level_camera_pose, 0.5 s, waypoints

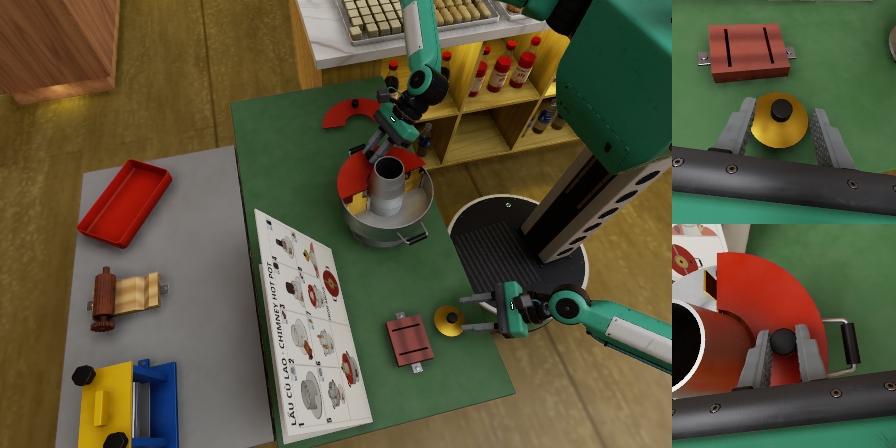R 73 785 642, -58 75 -33, -48 1 88, 23. L 281 900 268, -81 58 8, 10 0 100, 52. Base. Camera 970, -2 87 49, 100 2 0
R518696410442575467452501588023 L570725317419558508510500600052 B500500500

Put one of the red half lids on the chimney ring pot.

R519700410442575467452501588000
